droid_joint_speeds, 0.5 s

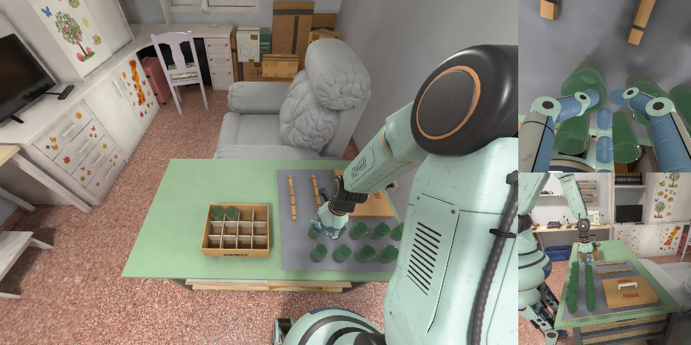R joints 2 29 132 1 15 99, 353 -11 888, 0 0 -100, -22 -98 0, 16, tips 0 -16 146, 14 8 147, -14 8 147. Torso joints 320. Base. Camera 45 214 1567, 64 4 -77, 6 -100 0

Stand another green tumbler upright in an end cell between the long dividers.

[-0.01, 0.04, 0.00, 0.00, -0.04, 0.01, 1.00, 0.000, 0.000, 0.001, -0.011, -0.006, 0.001, 0.002, -0.002, 0.001, 0.000, 0.000, 0.000, 0.000]
